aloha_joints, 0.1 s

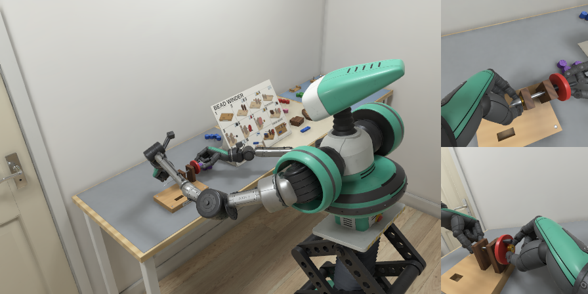R joints 56 14 -56 72 55 -7 42, 657 127 878, 19 89 -42, 91 0 42, 3, tips 16 35 124, 15 63 125, 7 43 71, -10 41 63, -21 40 57. L joints 69 32 -30 59 66 -84 21, 657 248 878, -30 -50 -81, -94 0 34, 3, tips 15 -34 124, 16 -58 126, 7 -45 63, -10 -43 55, -22 -42 51. Torso joints 194. Base. Camera -469 1009 1773, 65 -58 -50, -69 -72 -6
[1.197, 0.566, -0.516, 1.031, 1.149, -1.462, 0.375, 0.03, 0.015, -0.034, 0.124, 0.016, -0.058, 0.126, 0.007, -0.045, 0.063, -0.010, -0.043, 0.055, -0.022, -0.042, 0.051, 0.971, 0.236, -0.974, 1.257, 0.954, -0.119, 0.735, 0.04, 0.016, 0.035, 0.124, 0.015, 0.063, 0.125, 0.007, 0.043, 0.071, -0.010, 0.041, 0.063, -0.021, 0.040, 0.057, 0.194, 0.000, 0.000, 0.000]

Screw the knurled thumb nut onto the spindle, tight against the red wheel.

[1.196, 0.565, -0.516, 1.028, 1.149, -1.461, 0.372, 0.00, 0.016, -0.055, 0.116, 0.020, -0.036, 0.117, 0.007, -0.045, 0.063, -0.010, -0.043, 0.055, -0.021, -0.042, 0.051, 0.971, 0.240, -0.979, 1.260, 0.956, -0.112, 0.745, 0.00, 0.016, 0.045, 0.120, 0.016, 0.053, 0.122, 0.007, 0.043, 0.068, -0.010, 0.040, 0.061, -0.020, 0.040, 0.055, 0.195, 0.000, 0.000, 0.000]
